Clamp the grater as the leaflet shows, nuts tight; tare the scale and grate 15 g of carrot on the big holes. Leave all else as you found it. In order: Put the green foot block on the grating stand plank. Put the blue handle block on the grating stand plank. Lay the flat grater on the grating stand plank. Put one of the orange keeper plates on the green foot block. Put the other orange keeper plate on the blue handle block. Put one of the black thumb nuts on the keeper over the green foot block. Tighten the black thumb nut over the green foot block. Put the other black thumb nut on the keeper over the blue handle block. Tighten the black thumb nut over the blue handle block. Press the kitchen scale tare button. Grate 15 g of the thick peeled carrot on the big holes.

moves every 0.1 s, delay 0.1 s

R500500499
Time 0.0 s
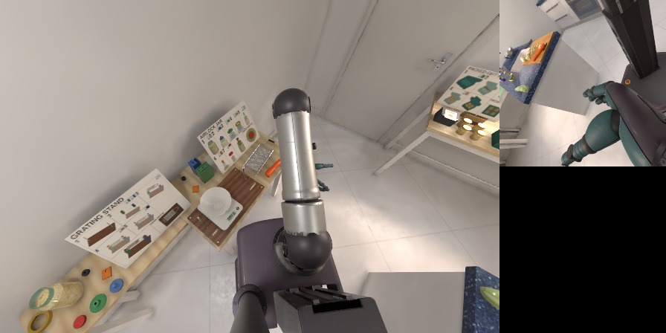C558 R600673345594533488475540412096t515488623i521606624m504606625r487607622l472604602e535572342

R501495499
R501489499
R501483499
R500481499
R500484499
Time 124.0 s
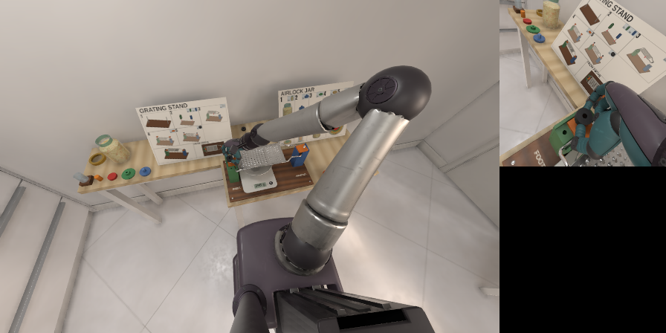C558 R484654355481596480428501569014t517527606i517566608m506545562r490542556l478542551e568543313

R500506499
R500506499
hold
hold
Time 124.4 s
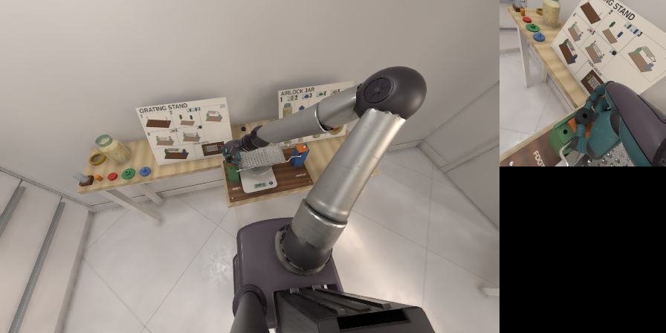C558 R484655355481596480428500569014t517527606i517566608m506545562r490542556l478542551e568544314

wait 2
R501499499t499502499i501495498r500501500
Rt500501499i501497499
R501499499500501500500t500499500i500500501r500499500
R501499498501506497500t500498500i500502500r500499500
R501499497503511495500t499495501i499504500
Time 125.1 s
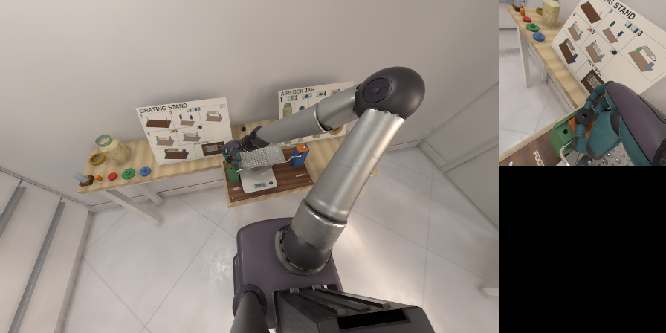C558 R484656356481596481428500569015t517527606i517567608m506545562r490543556l478542551e568544315

R501498496504515492500t499489502i499511499m500499503r500499502l500499502
R501497496506517492500t498486510i497523514m500498507r500499503l500499503
R501494496506517491500t499485515i499516516m500498507r500499507l501498506
R502493495506517492500t499489512i500506510m500499507r500499506l500499504
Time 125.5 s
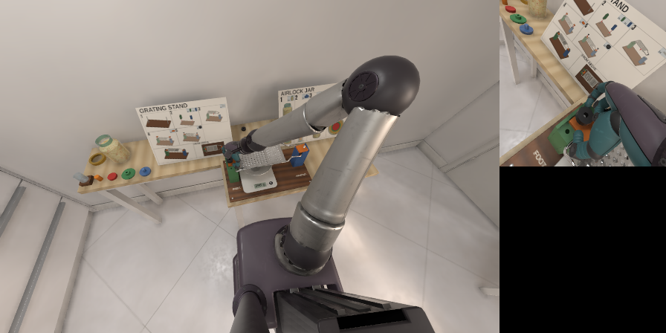C558 R484656355485598486438502578032t516516611i515581613m506544566r490541558l478541552e556537309

R503497495504516492500i500507505m500500505l500500502
R503498496503514493500i499507503r500500502l500500502
R503497497503513493500t500499501i498507501r500500502
R503497497503512494500
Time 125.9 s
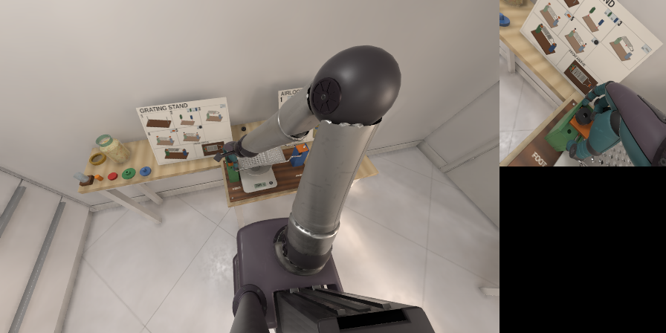C558 R485653354491599494452501587045t515505623i517588625m506543573r490540564l478540557e538530297

R502496497503511494500i498502499m500500501l500500502
R502495496503510495500i500498499r500500501
R502494496503510495500l501500501
R502493492503507496500i501498500
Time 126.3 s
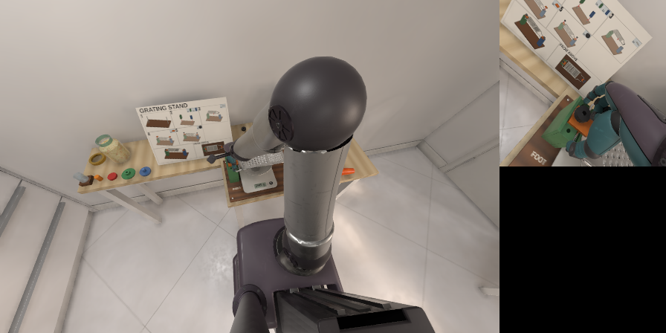C558 R486653353497600498464501593048t515504623i515591624m506543574r490540566l478539559e521528284

R502492488i500499500
R508494485
R515497485
R519499486
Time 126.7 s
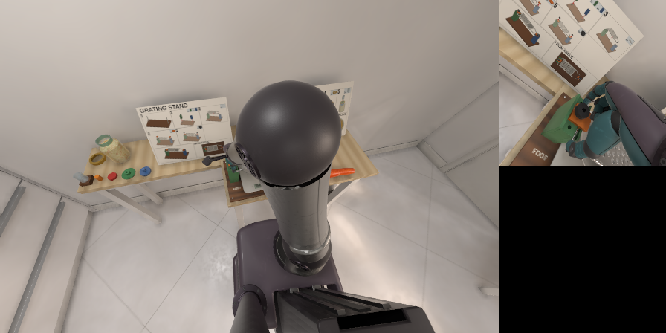C558 R487651350500600500468500595048t515504623i515591624m506543574r490540566l479539559e517528276

R519501485i500496500
R514501483i500492501
R507501481i501490501
R498500481i502490501
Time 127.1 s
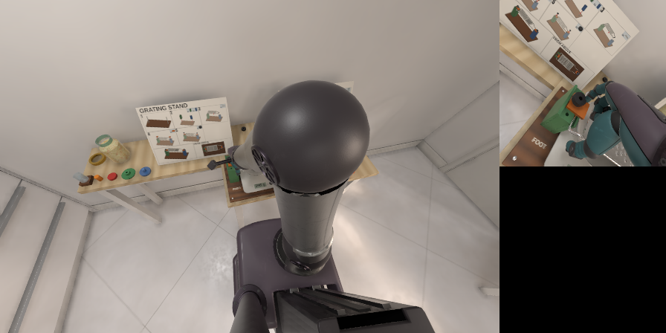C558 R491651347500600500469500595050t515504623i514595623m506543574r490540566l479539559e521527274

R490500483t499500500i502491501
R484500487i502494501
R480500492i502498500
R481500500i501501500
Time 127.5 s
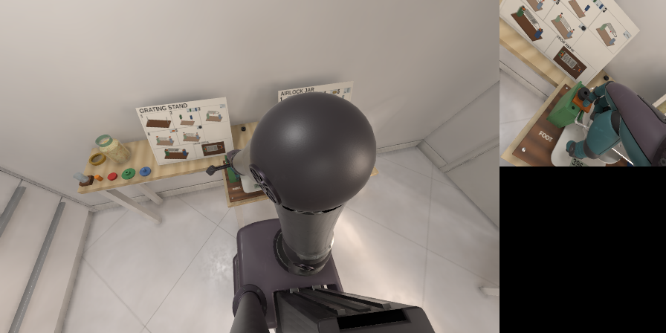C558 R490651342500600500469500595044t514504623i515584624m506543574r490540566l479539559e519527270

R484500506500500500500t501500500i500504500
R490500511i499505500
R496499515i499505500
R504499516i499507500
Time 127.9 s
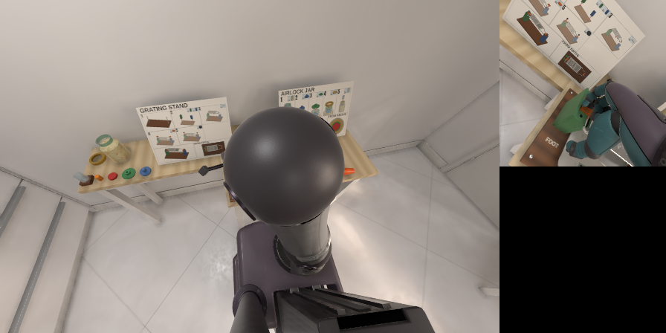C558 R484651343500600500469500595044t515504623i516584624m506543574r490540566l479539559e514528269

R511499517i498508499
R518499513i497509499
R524499509i497509499
R526500503i494507498
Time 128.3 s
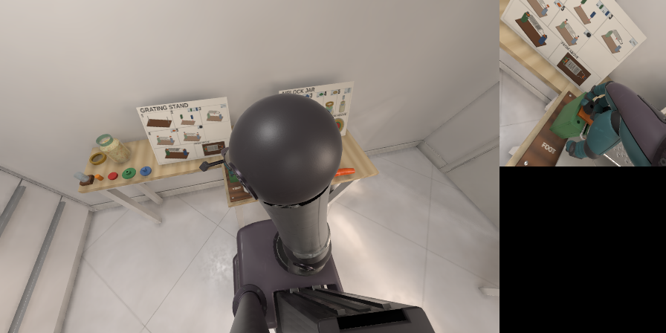C558 R485651347500600500467500594046t515504623i520588625m506543574r490540566l479539559e516528273

R524501495i493497499
R515501486i495492500
R507501483i498491501
R498500482t499500500i501491501
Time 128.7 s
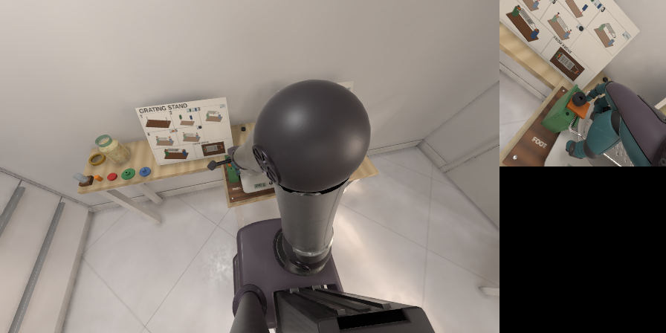C558 R491651346500600500469500595050t515504623i512597622m506543574r490540566l479539559e521527274

R491500484t498500500
R485500487i502493501
R480500492i502495501
R480500500i502499501
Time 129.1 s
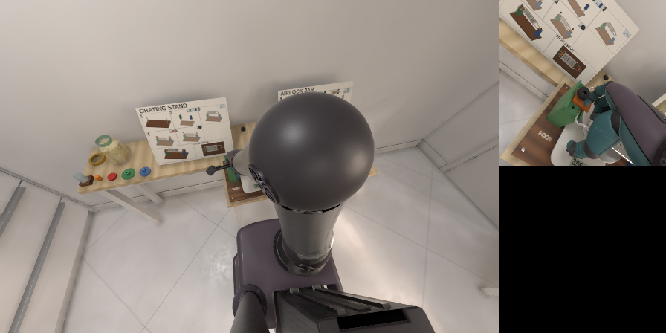C558 R490651342500600500470500595045t513504623i513586623m506543574r490540566l479539559e518527270

R483500506t501500500i502502501
R490500511t502500500i502503500
R496499515i501505500
R504499517i500507500
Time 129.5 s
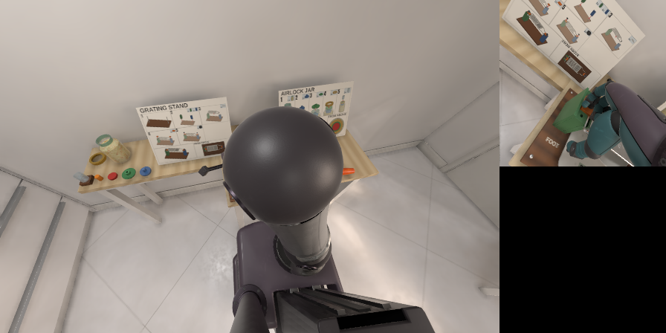C558 R484651343500600500469500595044t514504623i515583625m506543574r490540566l479539559e513528269

R511499516i499507500
R518499513i498509499
R523499509i496510499
R523500507i494510498
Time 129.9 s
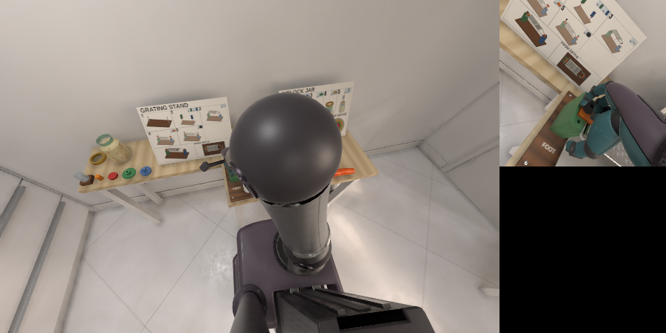C558 R485651347500600500467500594044t515504623i520585625m506543574r490540566l479539559e516528274

Ri491502499
Ri494493500
Ri497492501
Rt499500500i499494501
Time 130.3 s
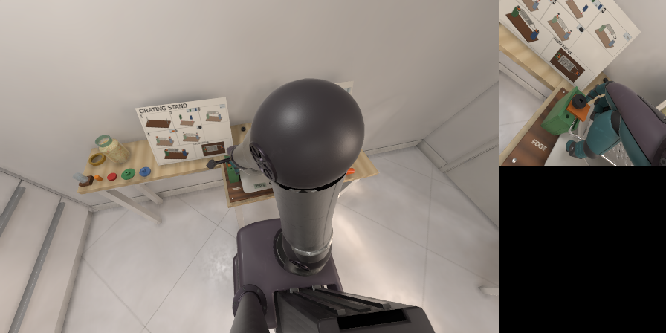C558 R490651348500600500468500595050t515505623i513596623m506543574r490540566l479539559e519527276

Ri501494501
Ri502493501
R505500495t499500500
R508500491i503493501
